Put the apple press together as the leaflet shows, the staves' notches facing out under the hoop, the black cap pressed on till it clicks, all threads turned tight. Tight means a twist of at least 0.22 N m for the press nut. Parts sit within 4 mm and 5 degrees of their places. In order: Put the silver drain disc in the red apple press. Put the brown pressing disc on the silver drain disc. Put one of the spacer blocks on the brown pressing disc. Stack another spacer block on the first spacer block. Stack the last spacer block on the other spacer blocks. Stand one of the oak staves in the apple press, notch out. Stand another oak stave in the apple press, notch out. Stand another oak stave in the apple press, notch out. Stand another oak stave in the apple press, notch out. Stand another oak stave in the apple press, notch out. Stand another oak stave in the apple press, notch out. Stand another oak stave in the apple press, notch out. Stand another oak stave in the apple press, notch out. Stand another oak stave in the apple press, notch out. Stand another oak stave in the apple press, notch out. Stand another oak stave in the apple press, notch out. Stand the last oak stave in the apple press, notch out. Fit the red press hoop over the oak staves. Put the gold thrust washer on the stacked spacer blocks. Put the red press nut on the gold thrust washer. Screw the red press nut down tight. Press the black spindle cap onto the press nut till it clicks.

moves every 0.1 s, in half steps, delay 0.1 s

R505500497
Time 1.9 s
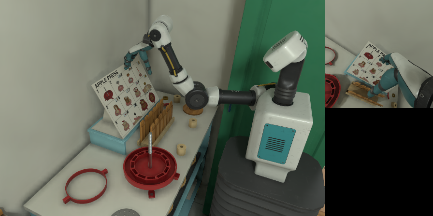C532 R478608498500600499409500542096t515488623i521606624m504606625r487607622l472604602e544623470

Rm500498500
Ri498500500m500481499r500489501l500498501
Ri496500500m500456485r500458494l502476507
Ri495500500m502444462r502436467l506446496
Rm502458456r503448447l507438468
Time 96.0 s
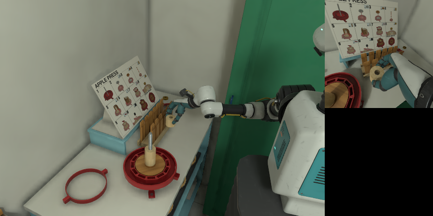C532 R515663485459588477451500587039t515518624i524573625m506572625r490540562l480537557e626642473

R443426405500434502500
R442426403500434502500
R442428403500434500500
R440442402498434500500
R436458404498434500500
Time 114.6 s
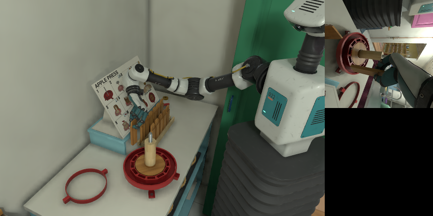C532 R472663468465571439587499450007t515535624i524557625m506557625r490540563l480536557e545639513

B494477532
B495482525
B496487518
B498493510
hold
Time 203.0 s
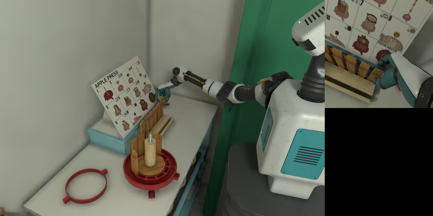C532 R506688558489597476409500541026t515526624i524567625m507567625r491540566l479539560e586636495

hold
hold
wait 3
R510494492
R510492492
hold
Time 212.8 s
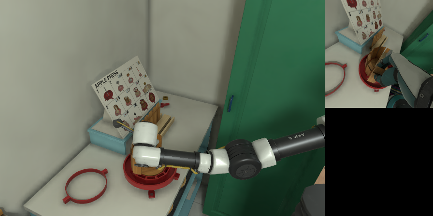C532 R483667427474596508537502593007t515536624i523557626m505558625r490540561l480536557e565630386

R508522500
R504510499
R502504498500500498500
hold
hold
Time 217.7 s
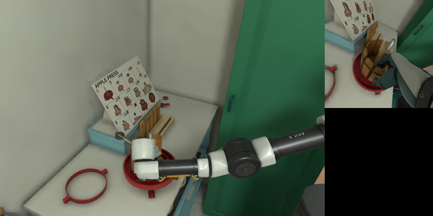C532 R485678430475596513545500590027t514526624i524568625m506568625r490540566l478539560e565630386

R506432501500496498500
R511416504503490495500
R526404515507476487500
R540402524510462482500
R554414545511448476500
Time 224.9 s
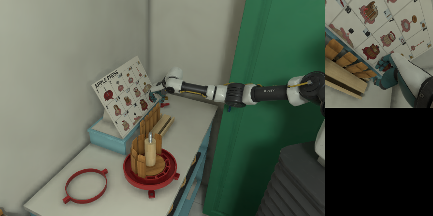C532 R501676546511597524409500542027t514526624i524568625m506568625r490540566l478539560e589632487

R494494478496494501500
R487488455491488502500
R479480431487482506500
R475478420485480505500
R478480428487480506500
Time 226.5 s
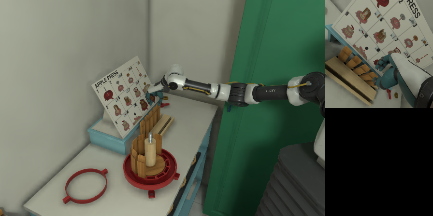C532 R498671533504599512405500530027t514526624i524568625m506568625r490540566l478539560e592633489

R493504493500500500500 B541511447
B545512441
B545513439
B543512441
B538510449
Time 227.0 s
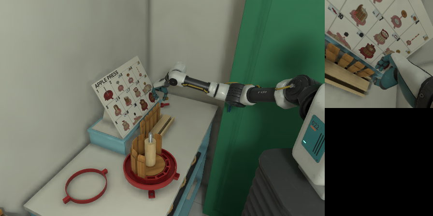C532 R506674551507599510413501549027t514526624i524568625m506568625r490540566l478539560e596633489

B531508458
R519486485 B522506470
R518490491 B512503485
hold
R516496501
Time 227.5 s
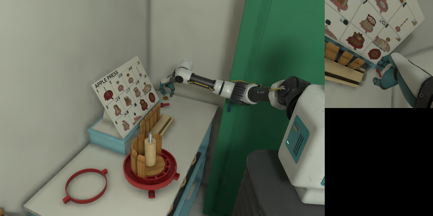C532 R515671556508599510417501556027t514526624i524568625m506568625r490540566l478539560e600632490

hold
R511494496502502500500
hold
hold
hold
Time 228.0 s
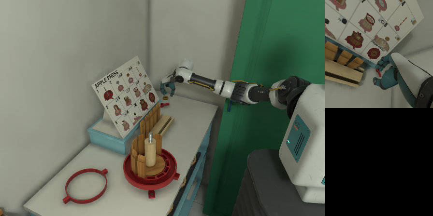C532 R515671556508599511417501556027t514526624i524568625m506568625r490540566l478539560e600632490

hold
R495502485497496504500
R477508471493490507500
R457514459490482508500
R452516456488480510500
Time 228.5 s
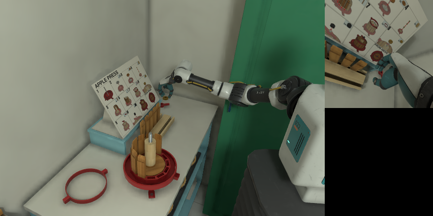C532 R510673552504600506414501551027t514526624i524568625m506568625r490540566l478539560e596634488

R457514459488482508500
R474510468493488507500
R492502480497494504500
R504498491
R509496496500500502500
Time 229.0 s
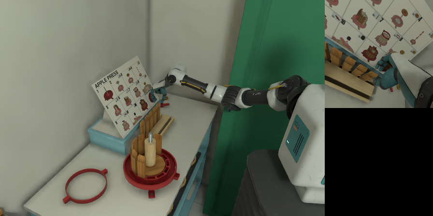C532 R501676546500600500409500542027t514526624i524568625m506568625r490540566l478539560e589635485

hold
hold
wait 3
R513496496
R515494499
hold
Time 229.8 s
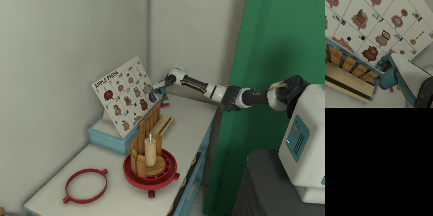C532 R502676546500600500409500541027t514526624i524568625m506568625r490540566l478539560e589635485

hold
hold
R509512496500502500500
R507530495
R507546493
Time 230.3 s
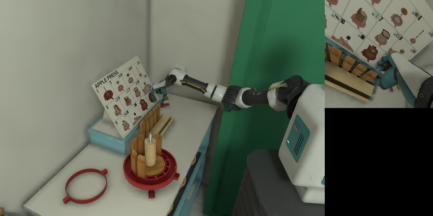C532 R502679547500600499409500542027t514526624i524568625m506568625r490540566l478539560e588636484

R509550494502502500500
R511544494
R512532492
R509512494
hold
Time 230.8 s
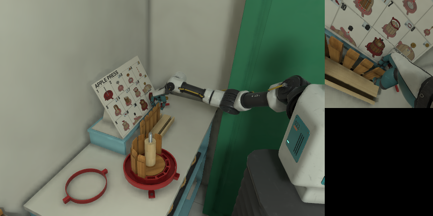C532 R502689547500600500409500542027t514526624i524568625m506568625r490540566l478539560e587638481

hold
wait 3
R507492493
hold
hold
hold
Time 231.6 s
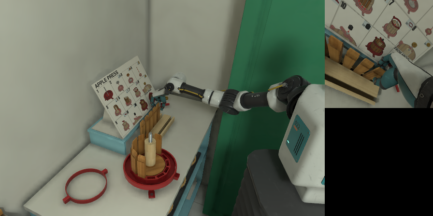C532 R501689547500600500409500542027t514526624i524568625m506568625r490540566l478539560e586638481

Rt501505500i500496500m500496500
R510494492
Rm500496500
Rt500504500i500496500m500496500
Rm500496500
Rt500503500i500496500m500496500
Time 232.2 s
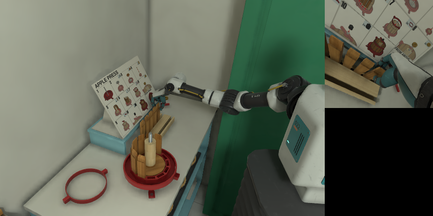C532 R502689547500600500409500542016t515532624i524563625m506562625r490540566l478539560e586638481

Rt500504500i500496500m500496500
Ri500496500m500496500
Rt500502500i500496500m500495500
Rt500503499i499499500m500499499
Rt501513496i498496499m500496498r500501498l501500498
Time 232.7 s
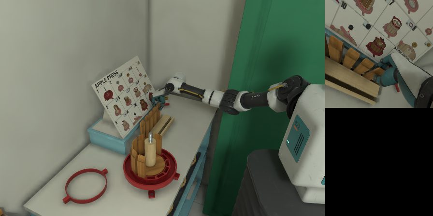C532 R502689547500600500409500542009t515533625i524558625m506557626r490540566l478539560e586638481

Rt502521492i498493497m499493496r500500497
Rt502523491i498490496m499490495l501500497
Ri498489496m499489495r500500497l501500497
Ri498489496r500500497
R510494492r500500497l501500498
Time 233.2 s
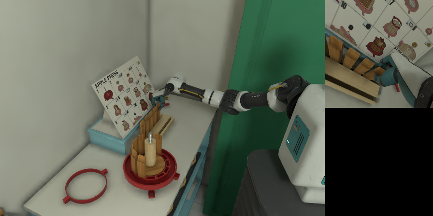C532 R502689547500600500409500542007t515536624i523558625m506558625r490540562l479539556e586638481

Rr500500497l500500498
hold
R509494494r500501497l500500498
hold
Rr500501498l500501498
Rl501499502
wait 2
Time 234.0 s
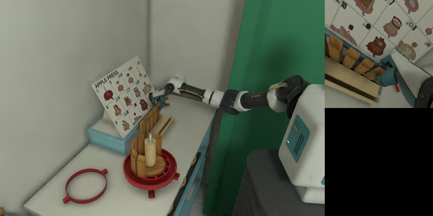C532 R502689547500600500409500542007t515536624i523558625m506558625r490541557l479539553e586638481

Rl502499502
hold
Rl502499502
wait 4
R509476494
R510454492
R517440485501494496500
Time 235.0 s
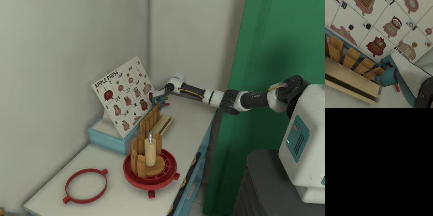C532 R502688546500600500409500542007t515536624i523558625m506558625r490541557l481537556e587638481

R528442473498486489500
R545442448498470479500
R556442423495458473500
R555452397497452475500
R546462379495454483500
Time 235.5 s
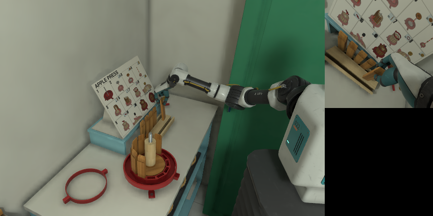C532 R508675537513599500404513524007t515536624i523558625m506558625r490541557l481537556e595635487

R535474364496456489500
R527480363495460495500
R520486359494460499500
R518488359494460501500
R510492357493460505500
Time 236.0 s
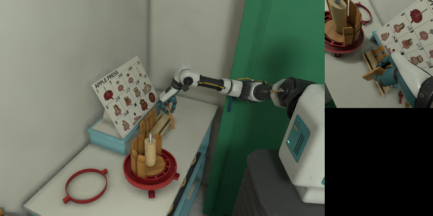C532 R517669502521598505404522483007t515536624i523558625m506558625r490541557l481537556e610630493

R499496359492460509500
R484502362491460516500
R473506368489460522500
R471508390489466522500
R478508418490476518500
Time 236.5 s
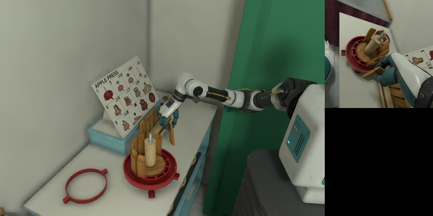C532 R514669469507600504413508451007t515536624i523558625m506558625r490541557l481537556e606647481

R487512451494486511500
R495514475497494505500
R500512490
hold
hold
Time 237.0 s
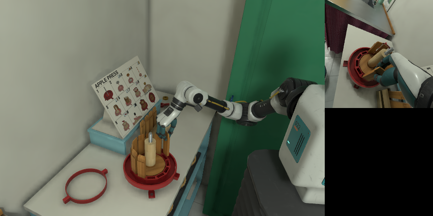C532 R511671460500600500418500443007t515536624i523558625m506558625r490541557l481537556e605652476

hold
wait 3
R499502494
hold
hold
hold
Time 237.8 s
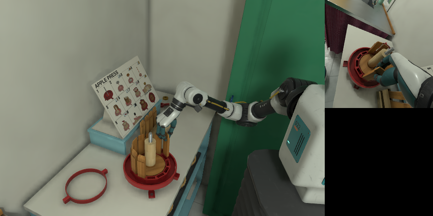C532 R511671460500600500418500443007t515536624i523558625m506558625r490541557l481537556e605652476

R501502494
R499504494500498500500
R496508491500498502500
R494508491498498502500
R496510491498498502500
R498510491
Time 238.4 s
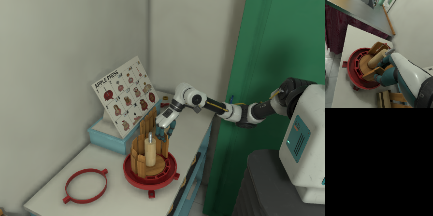C532 R509673459499600498418498442007t515536624i523558625m506558625r490541557l481537556e604653474

R499512494
R499510494
R501510494
R501514494
R500500498500500500500
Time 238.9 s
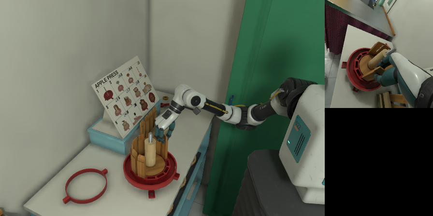C532 R509674459498600498418497442007t515536624i523558625m506558625r490541557l481537556e603655472

R503498496
R503500496
hold
hold
hold
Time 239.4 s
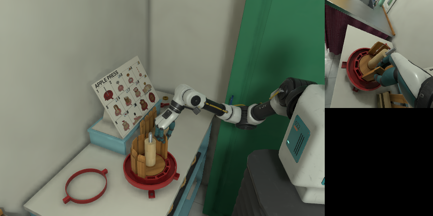C532 R509674459498600498418497442007t515536624i523558625m506558625r490541557l481537556e604654473

R501494494500498500500
R501488494
R501488496
hold
hold
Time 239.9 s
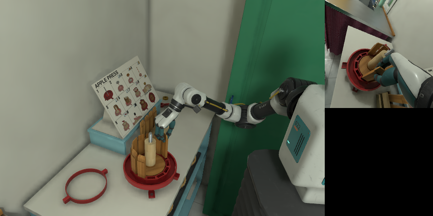C532 R509672459498600498419497442007t515536624i523558625m506558625r490541557l481537556e603653474

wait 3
R503506496500498500500
R503508496
R504510499500496500500
R503510496
R503510496
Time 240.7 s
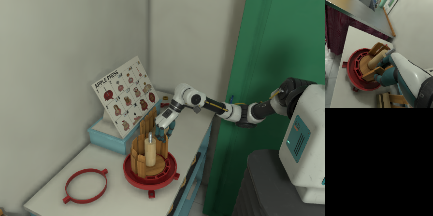C532 R509673459498600498420497440007t515536624i523558625m506558625r490541557l481537556e604653474

R503510495
R503510496
R501510496
R501510496
R501512494
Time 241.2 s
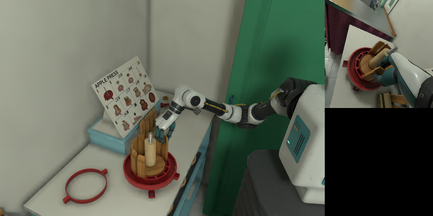C532 R509676459498600498420497440007t515536624i523558625m506558625r490541557l481537556e604654473

R503512495
R503512495
R501512496
R501512496
R501510496
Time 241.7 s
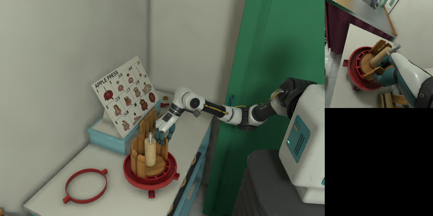C532 R509678459498600497420497440007t515536624i523558625m506558625r490541557l481537556e605655472

R503508495
hold
hold
hold
Rt502516494i499492497m500492496l500499501
R501502496t500505498i500497499m500497499l500500501
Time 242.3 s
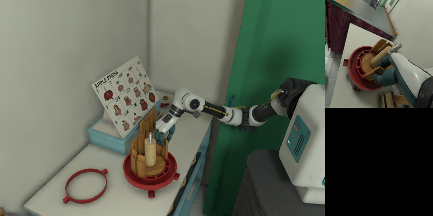C532 R509679459498600498420497440007t515536624i523558625m507558625r490541557l480536557e605656472

Rt500499500i500501500m500501500l500501500
Rt500497500i500503500m499503500l500501500
Rt500496500i500505500m500505500
Rt500492500i500509500m500509500r500500502l500501501
Ri500507500m500507500r500499506l500501502
Ri500504500
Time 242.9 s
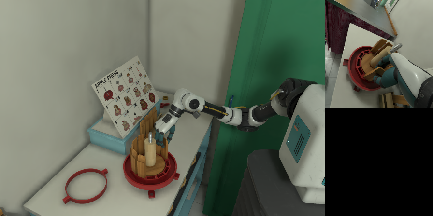C532 R509679459498600498420497440024t515528624i523567625m506566625r490541559l479538557e605656472

Rm500501500r500500503
Rr500500503l500501501
Rr499500503
Rr499500504
Rr499500504
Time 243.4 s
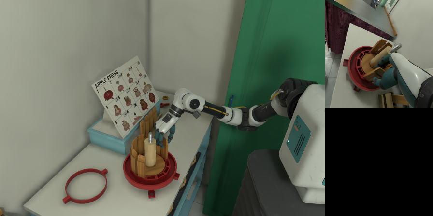C532 R509679459498600498420497440027t515526624i523568625m506567625r490540564l479539559e605656472

Rr500500505
hold
hold
R503502496
R503484496r500501502
R502462498
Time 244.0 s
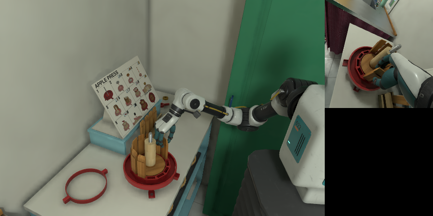C532 R509678459497600498420497440027t515526624i523568625m506567625r490540567l479539559e605656472

R499436506500502498500r500500499
R496426518500504498500r500500498
R489436553500512500500
R484456589500520500500r500500498
R481480615500530498500
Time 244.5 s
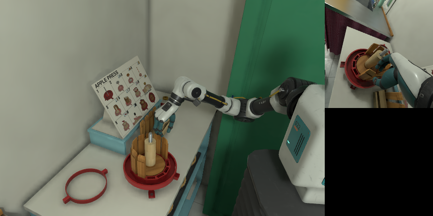C532 R508665464498600498418497443027t515526624i523568625m506567625r490540567l479539559e603646481

R482496621500538498500
R484512621502544498500
R485518619502548498500
R487524618502552498500
R487528618502556500500
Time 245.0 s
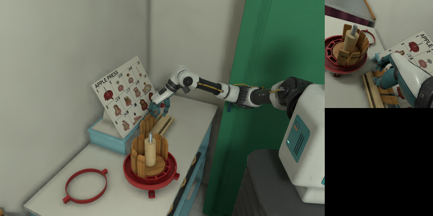C532 R502664497500600498403499477027t515526624i523568625m506567625r490540566l479539559e602636488

R489534616502558498500
R490538614502560498500
R492540602502558498500
R494536591502554498500
R497528565504542499500
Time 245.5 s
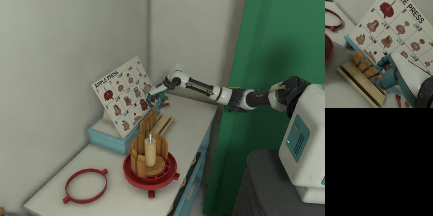C532 R498672524500600498402500521027t515526624i523568625m506567625r490540566l479539559e595639484

R500520541504528499500
R503510517
R505504503502506500500
hold
hold
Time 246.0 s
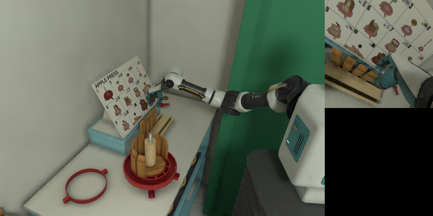C532 R496676535501600499409501542027t515526624i523568625m506567625r490540566l479539559e588640481

R505498495
hold
hold
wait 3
R508496500
R508494500
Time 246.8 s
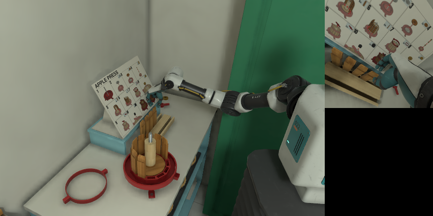C532 R496677535501600500409501542027t515526624i523568625m506567625r490540566l479539559e588640481

hold
hold
hold
R506514499
R506530499
R507548497
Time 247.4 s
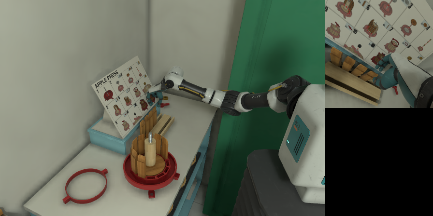C532 R497678536501600499409501542027t515526624i523568625m506567625r490540566l479539559e587640480

R509550498
R507546495
R507532495
R507516495
hold
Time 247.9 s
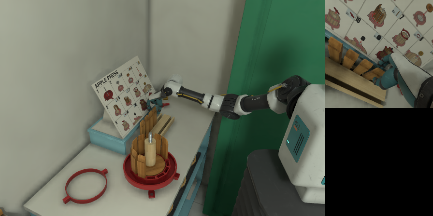C532 R496689536501600499409501542027t515526624i523568625m506567625r490540566l479539559e586643478

hold
hold
R509496494t500504500i500495500m500495500
hold
Ri500495500m500495500
R507496495502500502500t500503500i500495500m500495500
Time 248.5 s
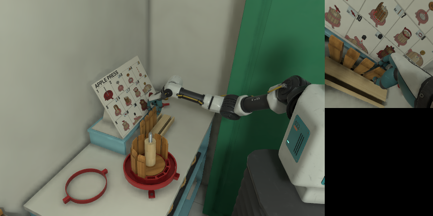C532 R497689536500600499409501542019t515529624i523563625m506563625r490540566l479539559e587643478

Rt500503500i500495500m500495500
Ri500495500m500495500
Rt500503500i500495500m500495500
Rt500503500i500495500m500495500
Rt500499500i500494500m500499500
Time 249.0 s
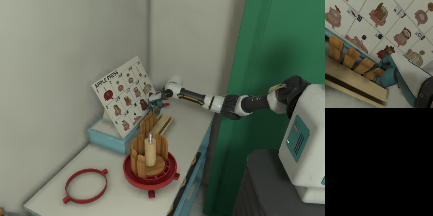C532 R497689536500600500409500542010t515532624i524557626m506557626r490540566l479539559e587643478

Rt501508498i499496498m500497498r500500499
Rt502517494i498494496m499494496r500500497l500500498
Rt503525491i498492496m499491495l501500497
Rt502523492i498490496r500500497
Rt502521492m500491495l502498499
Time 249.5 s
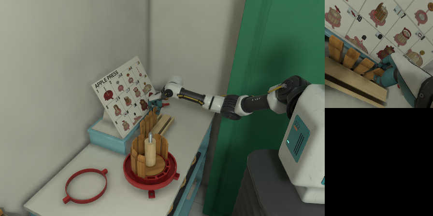C532 R497689536500600500409500542007t516534624i524556625m506556625r490540563l479539557e587643478

Rm500490495
hold
Rl501499501
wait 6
R507476495
R509456496
